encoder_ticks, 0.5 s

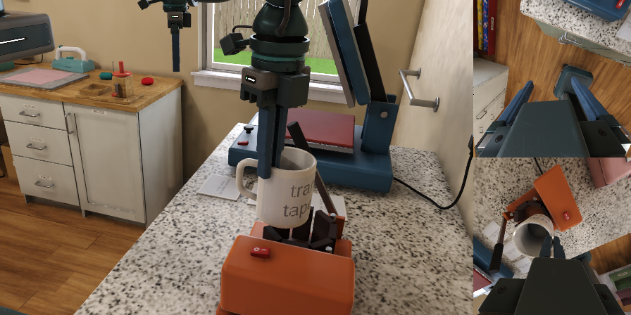R joints -10 160 168 0 -90 45, 770 -48 215, 0 0 -100, -58 -82 0, 5. L joints 41 13 42 0 -90 -17, 394 470 215, 0 0 -100, 41 -91 0, 80. Torso joints 865. Camera 852 -502 454, -24 86 -44, 96 29 4
1940,160,168,2051,1026,2557,5,2515,13,42,2046,1023,1853,80,865

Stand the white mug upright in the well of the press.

1930,175,183,2053,1030,2567,0,2516,13,42,2046,1023,1853,80,865
